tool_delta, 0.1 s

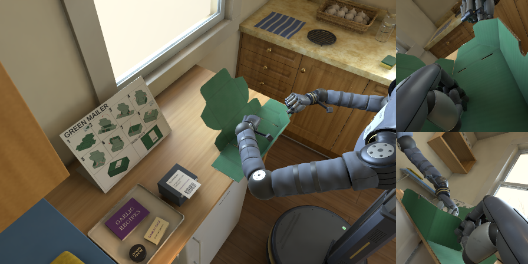R 423 1010 987, -77 51 -38, -46 -86 -24, 0, tips 21 44 80, 17 46 124, 6 43 75, -10 40 66, -22 39 60. L 264 1052 911, 12 96 26, -39 29 -87, 0, tips 21 -44 80, 17 -48 125, 6 -44 74, -10 -40 66, -23 -39 60. Base. Camera 1957, 0 76 65, 100 0 0

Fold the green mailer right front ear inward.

R492515520507507498500t500500500i500503501m500500500r500500500l500500500 L501504509499500500500t500500500i500500500m500500500r500500500l500500500 B500500500
